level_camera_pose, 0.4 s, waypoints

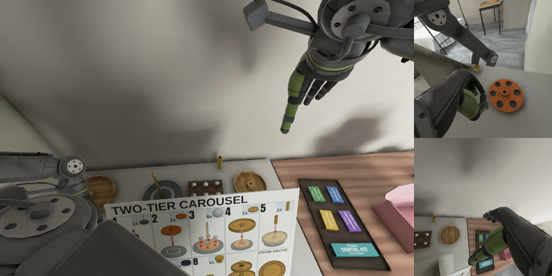R 177 199 283, 0 100 0, 48 0 88, 96, tips 15 -12 123, 21 106 124, 4 106 125, -13 107 122, -28 104 102. L -373 549 129, -27 93 -26, -70 0 71, 0, tips 18 -39 107, 19 -52 108, 6 -43 74, -10 -40 66, -22 -39 60. Base. Camera 642, 0 70 71, 100 0 0
R544550321500600500548500588096t500500500i500500500m500500500r500500500l500500500 L407637282473593474430500571000t500500500i500500500m500500500r500500500l500500500 B500500500

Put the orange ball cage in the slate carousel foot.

L398651268474593473428500570022t499518500i498479500
